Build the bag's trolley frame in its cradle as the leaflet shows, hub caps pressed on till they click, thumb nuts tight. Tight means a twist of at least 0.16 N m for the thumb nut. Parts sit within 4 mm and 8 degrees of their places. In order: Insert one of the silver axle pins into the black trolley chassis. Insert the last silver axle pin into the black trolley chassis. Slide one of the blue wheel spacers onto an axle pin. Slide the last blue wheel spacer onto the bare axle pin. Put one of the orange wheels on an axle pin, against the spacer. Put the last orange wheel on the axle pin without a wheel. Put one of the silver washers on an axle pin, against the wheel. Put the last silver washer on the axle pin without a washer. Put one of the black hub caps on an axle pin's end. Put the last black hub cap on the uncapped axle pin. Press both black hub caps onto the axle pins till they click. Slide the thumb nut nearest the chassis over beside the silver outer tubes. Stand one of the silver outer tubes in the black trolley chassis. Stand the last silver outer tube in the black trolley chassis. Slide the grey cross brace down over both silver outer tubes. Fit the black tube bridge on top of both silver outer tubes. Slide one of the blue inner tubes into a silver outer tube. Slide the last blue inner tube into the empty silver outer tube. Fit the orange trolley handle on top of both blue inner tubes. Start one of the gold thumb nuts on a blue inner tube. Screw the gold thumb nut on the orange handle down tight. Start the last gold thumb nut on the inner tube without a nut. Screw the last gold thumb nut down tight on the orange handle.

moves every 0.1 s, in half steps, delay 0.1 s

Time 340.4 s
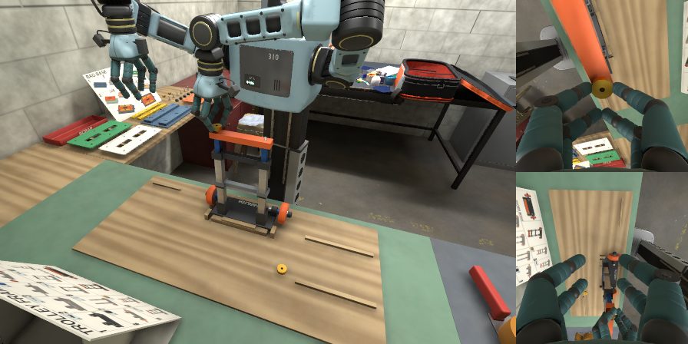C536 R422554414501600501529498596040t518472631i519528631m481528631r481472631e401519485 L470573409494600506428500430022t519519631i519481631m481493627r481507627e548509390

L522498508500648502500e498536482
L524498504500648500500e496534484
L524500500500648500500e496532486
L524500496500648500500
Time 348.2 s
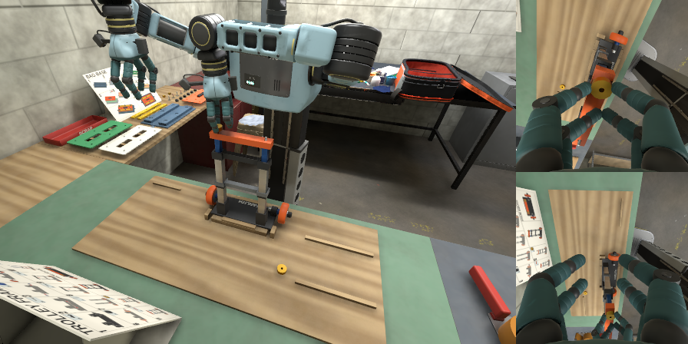C536 R422554414501600501529498596040t518472631i519528631m481528631r481472631e401519485 L478573405508600499511500599022t519518630i519480631m481493627r481507627e547524384

L492500482500648500500
L488500486500646502500
L488498490500638502500
L490498494498598500500
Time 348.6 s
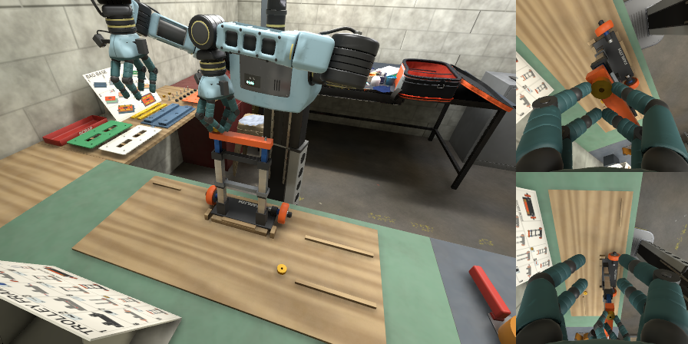C536 R422554414501600501529498596040t518472631i519528631m481528631r481472631e401519485 L476573402505600494583500556022t519518630i519480631m481493627r481507627e546527383

L496498498498554500500
hold
hold
hold
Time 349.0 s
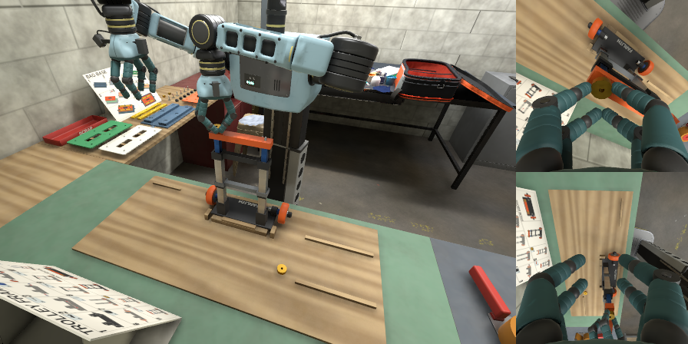C536 R422554414501600501529498596040t518472631i519528631m481528631r481472631e401519485 L475573401502600492597500526022t519518630i519480631m481493627r481507627e546529382

hold
L504498502500490500500t500495499i500508498m500501500r500499500e502492502
L506498502500474500500t500501500i500501500m500499500r500499500
L510498506500434500500t500502500i500498500m500498500r500502500
L516500510500396500500t500504500i500496500m500496500r500504500
